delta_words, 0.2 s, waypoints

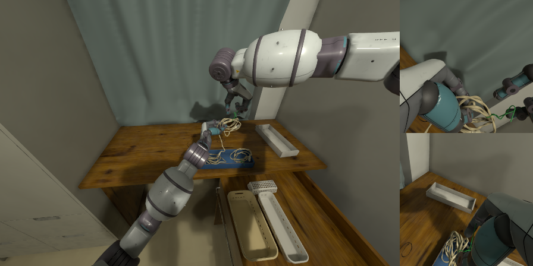R 170 298 601, -11 97 21, 99 8 13, 19, tips 22 30 153, 23 86 155, 9 55 93. L 124 376 592, 87 5 49, 49 0 -87, 0, tips 23 -51 151, 29 -69 153, 6 -70 153. Base. Head 0 36. Camera 751, 0 58 81, 100 0 0

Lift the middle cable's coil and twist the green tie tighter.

R right 2 up 16 near 4 open 1t500499501i500501500m500500500 L right 0 open 1t502479491i500515494m500506497 B500500500
